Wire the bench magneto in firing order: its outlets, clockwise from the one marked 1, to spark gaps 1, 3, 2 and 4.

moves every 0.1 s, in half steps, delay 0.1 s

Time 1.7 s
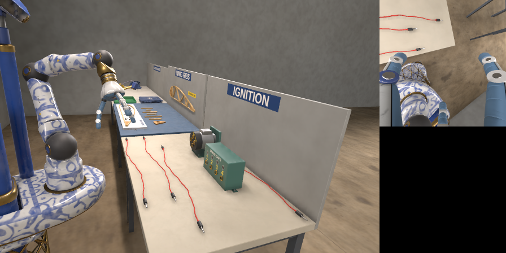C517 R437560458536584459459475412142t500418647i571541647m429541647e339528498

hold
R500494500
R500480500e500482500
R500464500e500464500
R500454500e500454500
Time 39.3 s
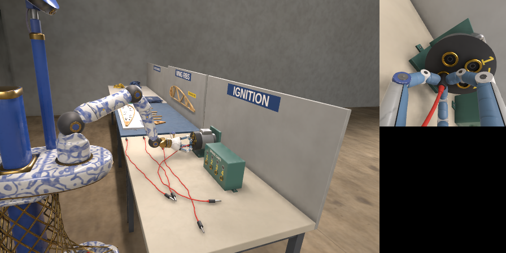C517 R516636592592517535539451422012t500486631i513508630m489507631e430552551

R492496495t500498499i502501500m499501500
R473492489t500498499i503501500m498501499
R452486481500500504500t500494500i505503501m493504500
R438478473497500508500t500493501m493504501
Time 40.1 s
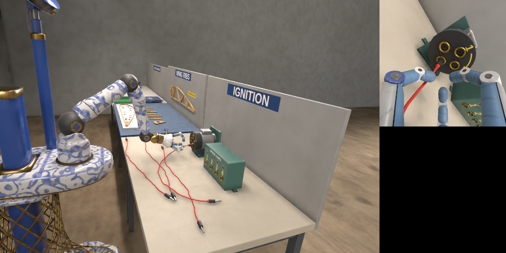C517 R500630579589533532545453424030t500477632i519511632m480512632e423531542

R507494396488508535500
R511498395488508535500
R513500395490506535500
R513500395490506535500
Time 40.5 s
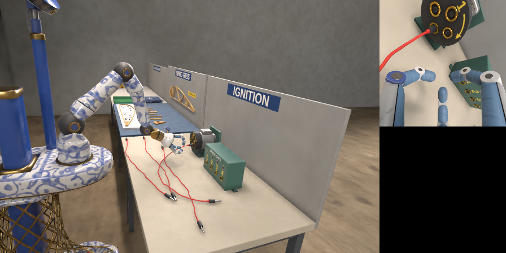C517 R501629557579556524552459425030t500477633i519511632m480512633e423520526

R515500397490506533500
R515498397491508531500
R513498397494508521500
R511500399497506514500
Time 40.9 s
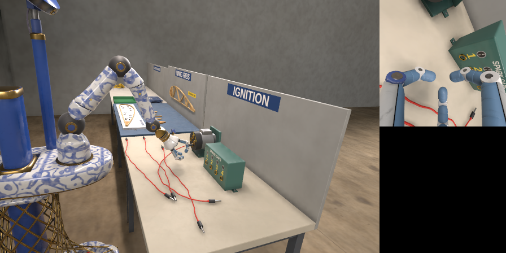C517 R504630534565574516557467425030t500477633i519511632m480512633e423514511

R513500397499506506500
R513500395500506502500
R511500399502506500500
R511498399502506500500
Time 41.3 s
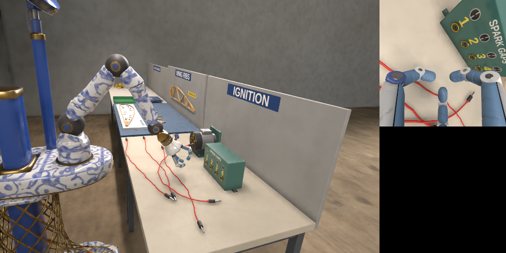C517 R506630511563577513555468423030t500477633i519511632m480512633e425514494

R511498397500506500500
R513500399500506500500e495508431
R513500397502506500500
R515502399502506500500
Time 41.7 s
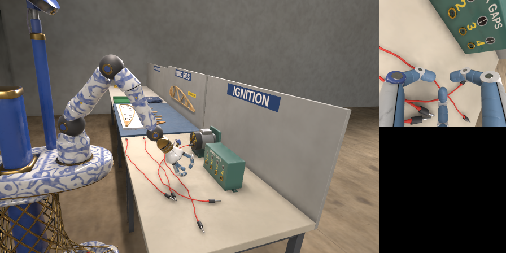C517 R508630488563577510551468420030t500477633i519511632m480512633e424516477

R521506398500506498500
R528512406500506498500
R540524424
R548534443500502500500
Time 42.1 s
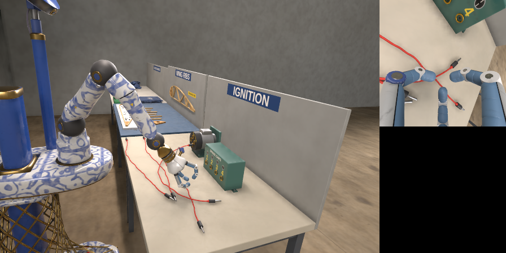C517 R513632467564577507548468418030t500477633i519511632m480512633e424523460

R545536471
R535528492
R518516500
R506504501
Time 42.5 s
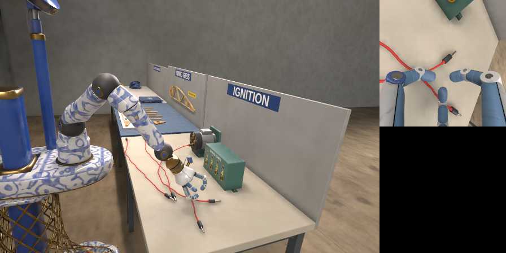C517 R522639461563577507548469418030t500477633i519511632m480512633e429531455

hold
hold
hold
hold
R524512505500502498500
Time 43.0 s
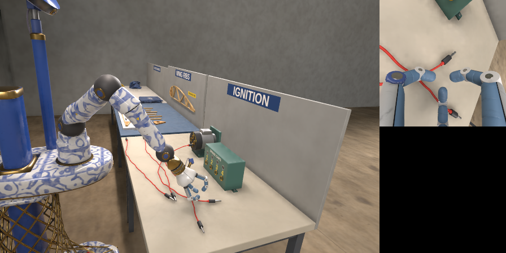C517 R522639461563577507548468418030t500477633i519511632m480512633e429531456

R547524509500502496500
R555532512498502496500
R553532510
R543530509
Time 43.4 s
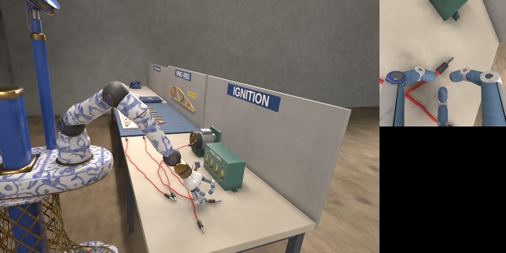C517 R533645463565576506546467417030t500477633i519511632m480512633e438540459

R530526505500500498500
R516520502
R508512501
R502506502
